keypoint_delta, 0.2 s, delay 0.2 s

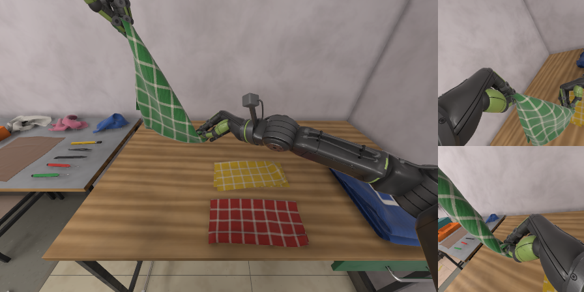R -52 264 416, -87 49 2, -8 -18 98, 0, tips 13 38 124, 21 51 126, 5 50 125, -12 47 122, -27 49 109. L -192 10 420, 33 90 28, -57 42 -70, 0, tips 12 -45 124, 22 -49 125, 5 -52 127, -13 -47 122, -28 -49 109. Base. Head 0 36. Camera 1295, 0 60 80, 100 0 0

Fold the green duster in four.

R500500500501500500501500500t507536481i497479489m499492495r500502500l499502500 L500500500t508462476i496522488m500516491r500500500l500500500 B500500500 E500501
